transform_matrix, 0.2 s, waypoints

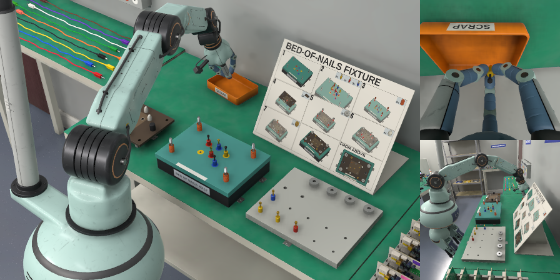R 703 227 856, 37 -5 -93, 57 80 19, 7, tips 0 -11 147, 11 6 146, -10 5 146. Base. Camera -673 -949 2081, 56 52 -64, 65 -76 -5
matrix: -0.730 0.574 0.372 0.703 0.602 0.797 -0.051 0.227 -0.325 0.186 -0.927 0.856; gripper: 0.007; thumb: 0.000 -0.011 0.147; index: 0.011 0.006 0.146; middle: -0.010 0.005 0.146
base: 0.000 0.000 0.000

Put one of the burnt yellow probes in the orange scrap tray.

matrix: -0.730 0.574 0.372 0.703 0.602 0.797 -0.051 0.227 -0.325 0.186 -0.927 0.840; gripper: 0.000; thumb: 0.000 -0.001 0.142; index: 0.000 -0.002 0.140; middle: 0.001 -0.002 0.140
